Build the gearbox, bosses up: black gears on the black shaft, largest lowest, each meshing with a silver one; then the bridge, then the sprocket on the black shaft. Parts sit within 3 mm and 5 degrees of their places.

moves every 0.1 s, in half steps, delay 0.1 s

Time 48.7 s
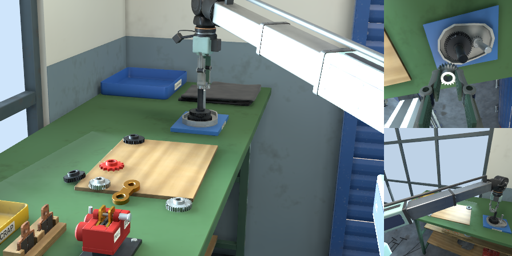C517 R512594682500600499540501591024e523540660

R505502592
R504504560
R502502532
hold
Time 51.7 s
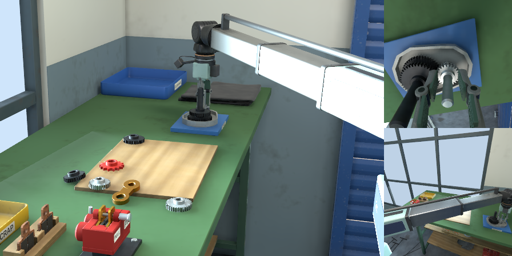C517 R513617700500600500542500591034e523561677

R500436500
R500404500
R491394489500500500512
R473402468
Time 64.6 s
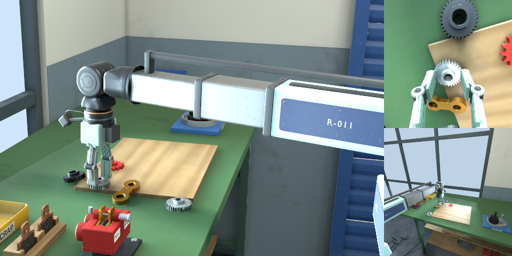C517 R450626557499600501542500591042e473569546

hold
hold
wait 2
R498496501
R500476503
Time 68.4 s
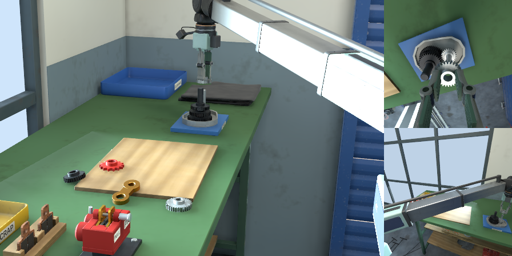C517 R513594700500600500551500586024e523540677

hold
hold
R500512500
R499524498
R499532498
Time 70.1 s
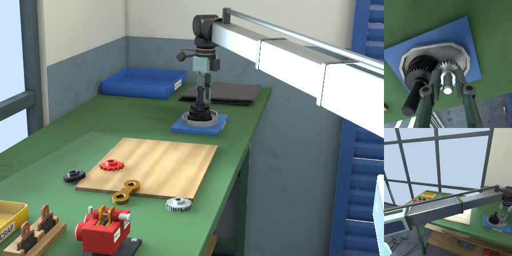C517 R513612700499600501551500586024e523557677

hold
R502502499500500500510
hold
hold
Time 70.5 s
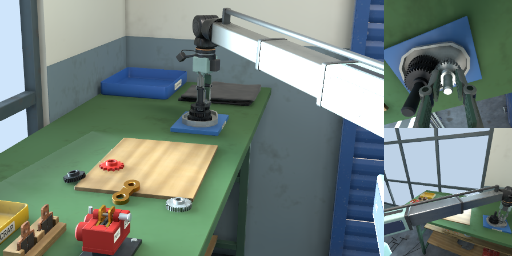C517 R513613700499600501551500586031e523557677

R500500500
R500488500
R500468500
R499438498
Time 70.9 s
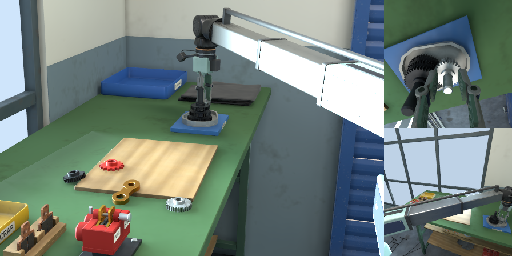C517 R513612700499600501551500586034e523557677

R496406495
R482404476499500498512
R460430442
R439468411498500497500
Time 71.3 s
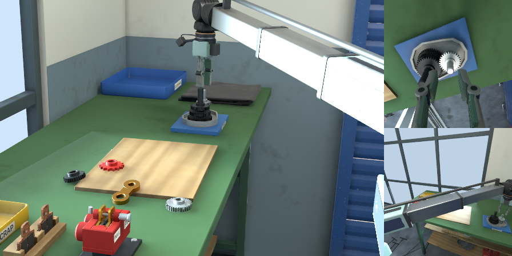C517 R512598698500600500551500586034e523546676

R429496391499500496500
R425510386499500496500
R424516385499500496500
R424518385499500496500
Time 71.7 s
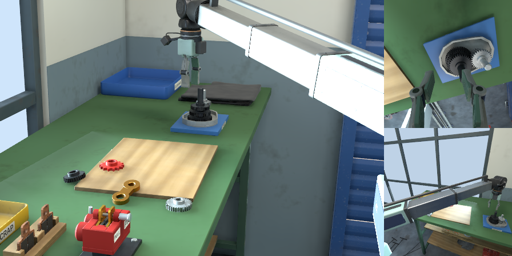C517 R500597681502600500551499586046e512543661

R425520383498500494500
R424520382498500494500
R422520383498500494500
R424520385498500494500
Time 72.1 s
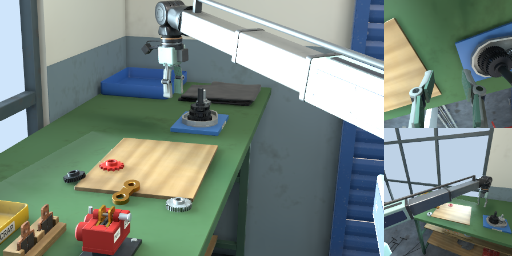C517 R487600661505600499551498586046e500546643

R424520385498500494500
R424520385498500494500
R424518385498500494500
R424518385498500494500
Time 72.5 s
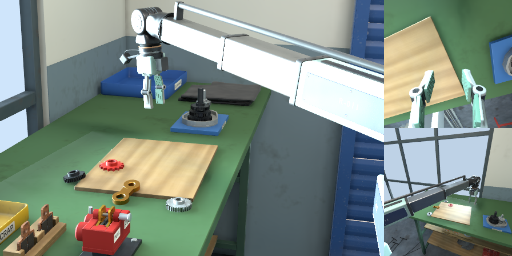C517 R475603642509600498551497586046e487549626

R424518385498500494500
R424520385498500494500
R424520385498500494500
R424520385498500494500
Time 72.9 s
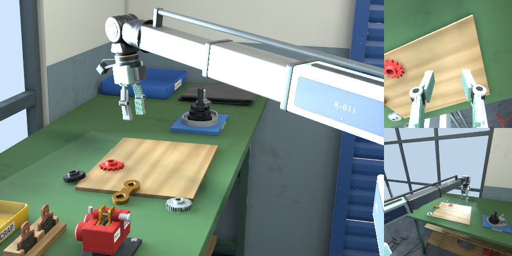C517 R462606623513599498551496586046e474552609

R424520385498500494500
R424520385498500494500
R424520385498500494500
R424518385498500494500
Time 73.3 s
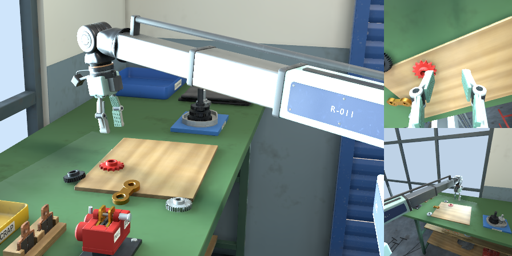C517 R449610604516599497551494586046e461555592

R424518385498500494500
R425518386
R429518391499500496500
R438516404
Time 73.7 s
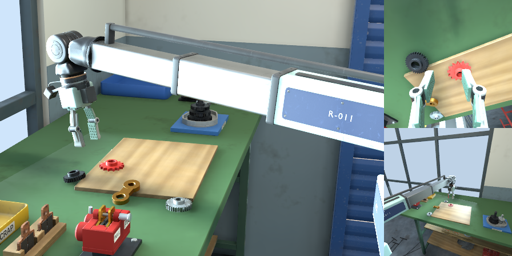C517 R436613585519598496551493586046e448558576

R451514424
R465510448
hold
hold
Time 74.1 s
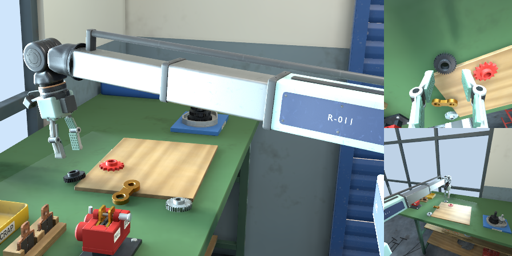C517 R429615572521598496551492586046e440561564

R499500498
hold
hold
R504512499499500498500
R510528497
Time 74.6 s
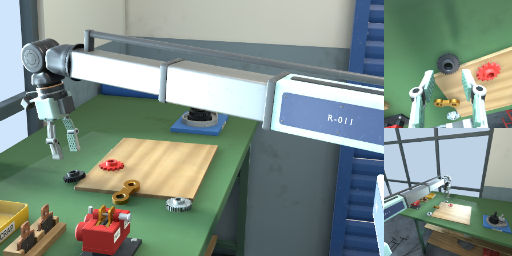C517 R428615572520598496551493586046e439561563

R516546495
R518556494
R516552495
R510544497
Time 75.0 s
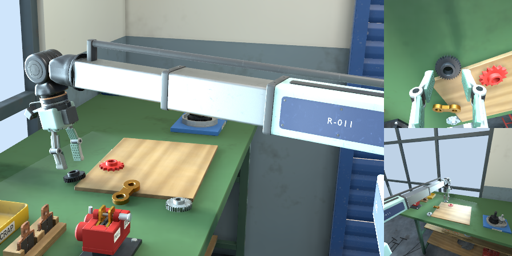C517 R430622571521598496551493586046e440566562

hold
R503512500
hold
hold
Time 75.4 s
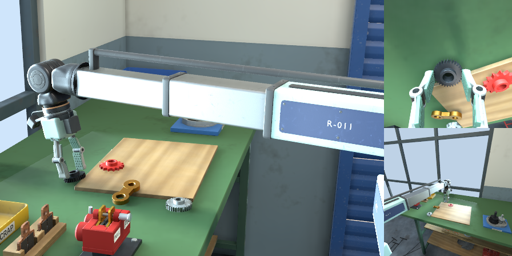C517 R431627571521598496551493586046e442571562

hold
R500500500502500499472
hold
hold
hold
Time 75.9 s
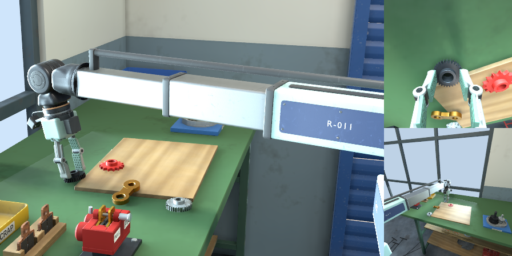C517 R432627571522598496551492586028e442571562

R500496500
R500478500
R502452503
R513422520500500503500
